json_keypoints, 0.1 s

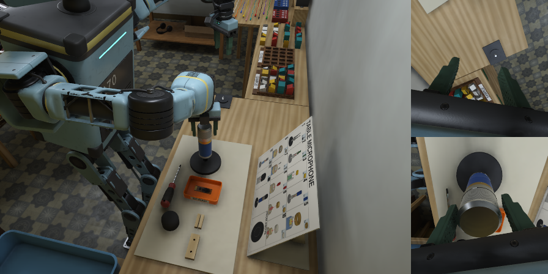R 393 10 187, 0 0 -100, 96 29 0, 66. L 396 308 369, 1 0 -100, -78 63 -1, 60. Base. Camera 582 -687 889, -18 68 -71, 97 24 -2
{"right": {"points": [392.2, 10.0, 307.0, 351.7, -2.5, 186.8, 433.6, 22.4, 187.1]}, "left": {"points": [394.5, 307.8, 489.2, 364.7, 332.9, 368.8, 427.1, 282.2, 369.7]}, "base": [0.0, 0.0, 0.000]}

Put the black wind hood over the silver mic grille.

{"right": {"points": [392.1, 10.0, 311.4, 351.6, -2.3, 191.3, 433.6, 22.3, 191.6]}, "left": {"points": [394.4, 308.0, 488.8, 364.6, 333.2, 368.4, 427.0, 282.5, 369.2]}, "base": [-0.1, -0.1, 0.000]}
